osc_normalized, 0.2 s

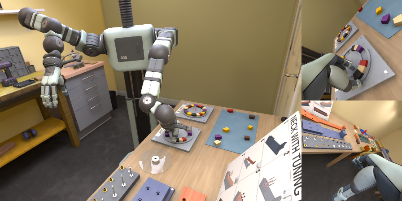R 518 -234 272, 0 0 -100, 100 0 0, 81, tips 13 -10 103, 18 89 104, 3 90 105, -11 90 102. L 483 186 25, 0 1 -100, 95 -32 0, 18, tips 12 -19 105, 12 -62 105, 5 -36 61, -9 -34 54. Base. Camera 1124 117 526, -90 -3 -43, 1 100 -9

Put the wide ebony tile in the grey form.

[0.000, 0.000, 0.000, 0.000, 0.000, 0.000, -1.00, 0.000, 0.000, 0.000, 0.000, 0.000, 0.000, 0.000, 0.000, 0.000, 0.000, 0.000, 0.000, 0.000, 0.028, 0.062, 0.002, 0.002, -0.021, 0.53, 0.000, 0.000, 0.000, 0.000, 0.000, 0.000, 0.000, 0.000, 0.000, 0.000, 0.002, 0.009, 0.000, 0.000, 0.000]
